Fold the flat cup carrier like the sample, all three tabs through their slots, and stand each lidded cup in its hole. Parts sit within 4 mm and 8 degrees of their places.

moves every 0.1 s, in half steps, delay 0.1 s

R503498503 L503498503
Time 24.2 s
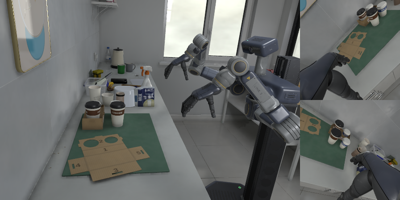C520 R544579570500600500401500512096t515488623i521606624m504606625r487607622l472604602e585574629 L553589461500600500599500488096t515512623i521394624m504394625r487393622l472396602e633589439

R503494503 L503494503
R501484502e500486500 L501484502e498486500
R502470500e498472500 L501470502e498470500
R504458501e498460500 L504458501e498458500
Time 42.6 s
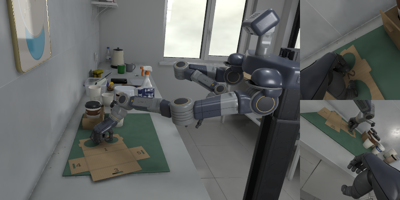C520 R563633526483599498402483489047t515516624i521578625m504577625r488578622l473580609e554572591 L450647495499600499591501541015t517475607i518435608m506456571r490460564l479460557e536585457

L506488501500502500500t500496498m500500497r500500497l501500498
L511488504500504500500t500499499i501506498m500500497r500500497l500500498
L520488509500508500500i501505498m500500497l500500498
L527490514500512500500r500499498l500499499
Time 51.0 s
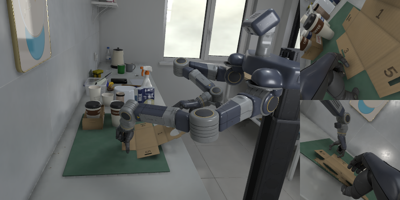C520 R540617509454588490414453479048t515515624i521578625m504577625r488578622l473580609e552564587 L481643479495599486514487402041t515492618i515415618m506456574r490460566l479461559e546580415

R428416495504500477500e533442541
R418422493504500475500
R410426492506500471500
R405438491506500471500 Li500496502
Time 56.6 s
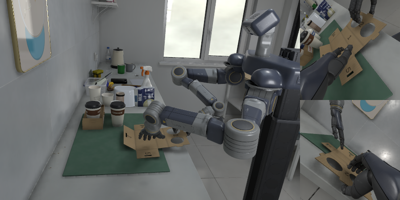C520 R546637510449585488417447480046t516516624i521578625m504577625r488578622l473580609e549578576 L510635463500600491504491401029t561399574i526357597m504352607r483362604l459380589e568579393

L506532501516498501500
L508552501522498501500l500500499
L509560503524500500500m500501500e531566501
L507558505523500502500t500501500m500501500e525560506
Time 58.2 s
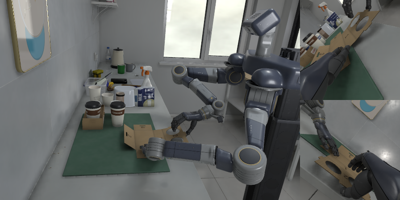C520 R545634510449585488417448480064t515507625i521586626m504585625r488586622l472589609e549575578 L511655464498598520505521402031t555396574i527356596m504344600r482355597l460377585e578601395

R454432501502500489500e519418554 L500504502i500501502m500501500
R449436498504500485500t499500500e525420553 L500504500494504499500m500501502r500501502
R445442497505500479500t499503500e531426544 L500504502494504499500r500501502
R439448496506500475500t499505500e531434540 Li500504504m500502504
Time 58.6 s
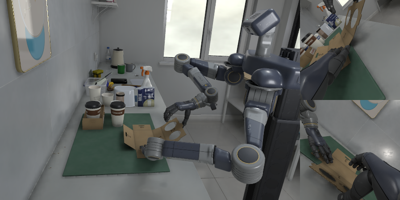C520 R536621510457590490413456479081t516495624i521591625m504591625r488591622l473592608e553559588 L511655464499598520503520402032t555396574i526355595m504344597r482354596l460377585e577601395

R428454495506500473500t499506501e526448526 Li500505505m501503504
R420460494506500471500t499505501e518460511 L502504502i500504504m501503504r500500501
R414470493506500471500t499505501e505478495 Li501503503m501503504
R410484492506498473500t499505500e493496483 Lm501503505r500501501
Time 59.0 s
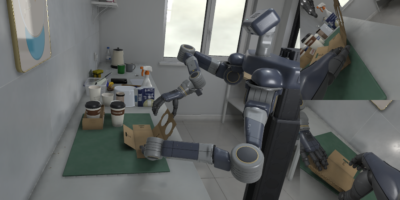C520 R521611508476597495406476477077t515499624i521591625m504591625r488591622l473592608e559547594 L511655465499598520503520402031t555396574i526356596m504345598r482354596l460377585e577601395

R407498490504498477500t499505500e481514471 Lm501504505r500502502
R406510493505500479500e473526460 Lm501504505r500502502
R412520496505500481500e473528456 Lm501503504r500501501
R426524495503500483500t500502500 Li500503503m501503504r500502501
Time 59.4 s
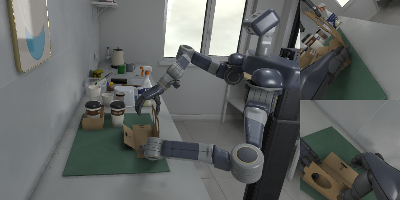C520 R501610506496600499403496476073t514503624i521591625m504591625r488591622l473592608e555549588 L511655465499598520502520402031t555396574i527356596m504345599r482355598l460377585e577601395

R443524497504500487500 L504506499r500501500
R457526499503500491500 Li500503504m501504505r500500499
R468530501503500493500 L506506499491500497500i501504504m501505506r499500499
R476532502503500493500t500501501 L508506501491496497500i502503504r499500499
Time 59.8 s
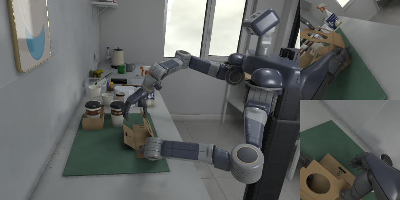C520 R488615505507600502403507476072t515504624i521591625m504591625r488591622l473592608e551555579 L511655465499598520503521402031t555396574i526357597m505345599r483355598l460377585e577601395

R480532501503500491500 L510506500492494499500m500506507r499501499
R484532501501502492500 L512508502492492499500r499500498
R488532500501500492500t500501500 L517508503492490499500i503502502m499506507r499499497
R494528501503500491500 L517508503492488499500r498498496
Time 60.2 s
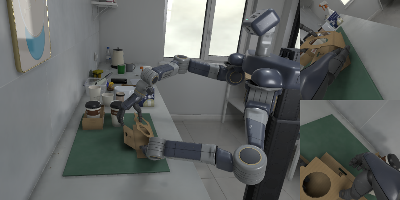C520 R483622505514599503404515476072t515504625i521591625m504591625r488591622l473592608e549561573 L512654465498598520508520402030t555396574i525357598m506345600r483355598l460377585e579601394

R496526501503500491500 L517508503492490499500m499507508r498498495
R498524500502500489500t500499500 L517506505492490499500i504502502m498507508r499497494
R500522502502500488500e495508470 L515506506492492499500r499497494
R500520502504500487500e497508466 L511506504492494499500r500496493
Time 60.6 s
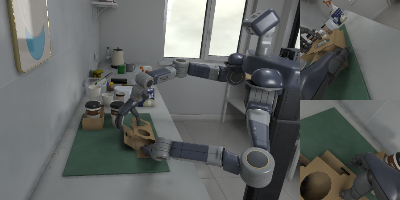C520 R482628505522597505405523477072t515504625i521591625m504591625r488591622l473592608e547565568 L514655465496598520517521404030t555396574i525357597m506345600r481354597l460377585e584602392

R500518502504500485500 L509506505m498508509r500498497
R500520502504500485500 Li505502501m497509509r501499499
R500516502502500488500
R502512502503500491500 Li505501501r500499499
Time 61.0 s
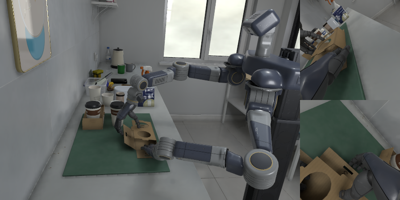C520 R482633505533594508409534477073t515503625i521591625m504591625r488591622l473592608e547568561 L515654465496598520520521404030t555396574i526357598m505345600r482354596l460377585e586603392

R506506497501488496500 Lm497509509
R508502489500466500500t500501499 Li505501501m497509510
R511498482499448504500 Lm497510510
R513496480497442507500
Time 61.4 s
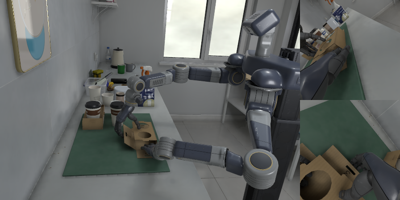C520 R483634503535592515415538463074t515502624i521591625m504591625r488591622l473592608e547570556 L515654466496598520520521404030t555396574i526357597m505345600r482353595l460377585e586603392

R514496484493448509500e498502514 Li505502502
R513494490490462512500 Lm497510510
R511490494488472514500 Lm497510511
R511490494486476514500
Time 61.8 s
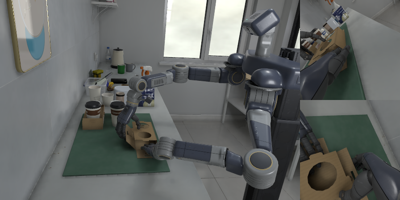C520 R485633500523595521429531437074t515502624i521591625m504591625r488591622l473592608e547570560 L515654466496598520520521404030t555396574i527357597m505346601r482353595l460377585e586602392

R512492496484476513500t500501501 Li504501501m497511511
R512492496485476510500
R512494496487476508500t500502501i501499500
R512494496487476508500
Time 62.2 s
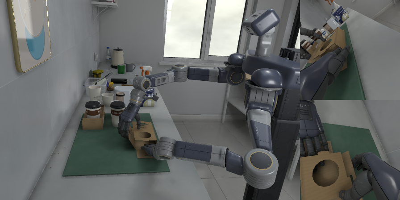C520 R486632499511598514440518422074t515503624i521591625m504591625r488591622l473592608e548573570 L515654466495598520520521404030t555396574i527357598m505346601r482353595l460377585e586602392

R512494498489478508500 Li504500501
R510496500491480506500 Lm497511511
R506496499492486503500 Li504500500
Li504503503
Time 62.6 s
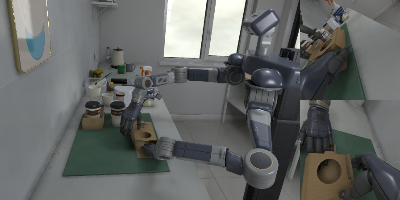C520 R488631498504600508453508412073t515503625i521590625m504591625r488591622l473592608e549576574 L515654466495598521520521404030t555396574i527356597m504346601r482353595l460377585e586602392

hold
Li504501501
Rt499501500 Li503501500
R504500501 L508508501491498497500m497512511
R505500503498504500500 L512508502491494497500i503500500
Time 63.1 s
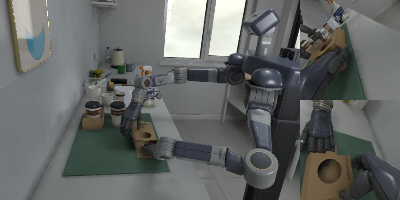C520 R488630497503600506455507411073t515503625i521590625m504591625r488591622l473592608e549577575 L515654466496598520521521404030t555396574i527357597m504346601r482353595l460377585e586602392

R503500504496506501500i501501500 L515508504491490497500i503500499m497512512
R503500504496506503500e502494510 L517508505491488497500
R503500504498504502500t499502499 L515508504492490499500i503500499m497513513
Li503501501
